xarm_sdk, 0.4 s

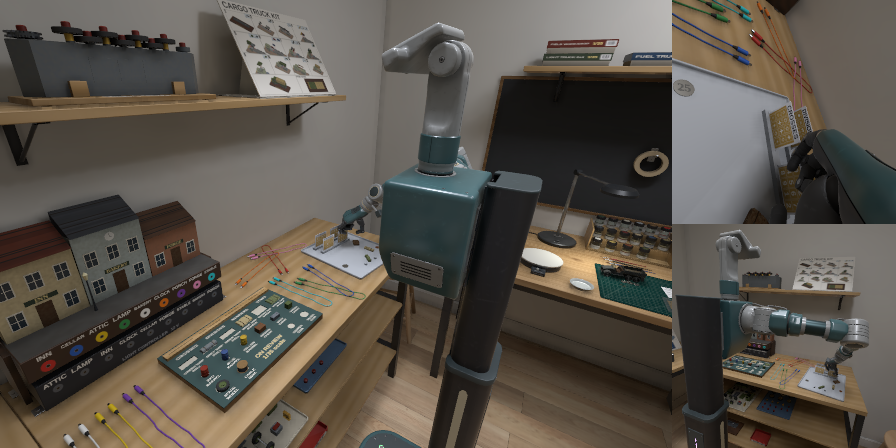R 494 -483 64, 14 -19 -97, 77 63 -1, 23, tips 16 20 106, 17 74 107, 6 43 74, -10 40 66, -22 39 59. Base. Camera -118 651 680, 48 -78 -40, -85 -53 2
arm.set_servo_cartesian([494.0, -482.9, 64.4, -179.2, 13.7, 129.6])
arm.set_gripper_position(207)
arm.move_thumb(16.3, 20.2, 106.3)
arm.move_index(16.5, 73.8, 107.3)
arm.move_middle(6.2, 43.3, 74.5)
arm.move_ring(-9.8, 40.0, 66.4)
arm.move_little(-21.6, 39.4, 59.3)
base.move(0.0, 0.0, 0.0)

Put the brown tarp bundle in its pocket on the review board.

arm.set_servo_cartesian([493.2, -529.7, 38.2, -180.1, 15.2, 125.7])
arm.move_thumb(16.4, 20.0, 106.3)
arm.move_index(16.6, 73.8, 107.2)
arm.move_middle(6.2, 43.4, 74.6)
arm.move_ring(-10.6, 40.0, 66.1)
arm.move_little(-21.5, 39.5, 59.3)
base.move(-0.1, 0.0, 0.0)
